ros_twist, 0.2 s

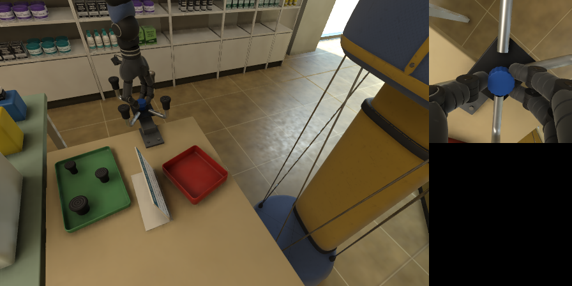R 742 -393 955, 0 -1 -100, -67 -74 1, 24, tips 0 -26 175, 15 20 177, -15 21 178. Base. Camera 702 333 1457, -25 -65 -72, -96 28 8

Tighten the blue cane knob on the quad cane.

twist: {linear: {x: -0.001, y: 0.001, z: -0.001}, angular: {x: -0.01, y: 0.00, z: -1.83}}
gripper: {position: 0.009}
thumb: {thumb_x: 0.000, thumb_y: 0.000, thumb_z: 0.000}
index: {index_x: 0.000, index_y: 0.000, index_z: 0.000}
middle: {middle_x: 0.000, middle_y: 0.000, middle_z: 0.000}
cmd_vel: {linear: {x: 0.000, y: 0.000}, angular: {z: 0.00}}
